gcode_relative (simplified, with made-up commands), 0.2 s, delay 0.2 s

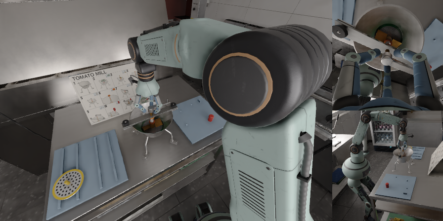R 463 136 232, -6 0 -100, 15 -99 -1, 37, tips 0 -27 146, 21 12 145, -26 13 147. Base. Camera 52 186 632, 67 -20 -71, -29 -96 0

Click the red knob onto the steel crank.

G91 G1 X-0.9 Y0.3 Z3.1 A0.0 B0.0 C0.0 S45.5
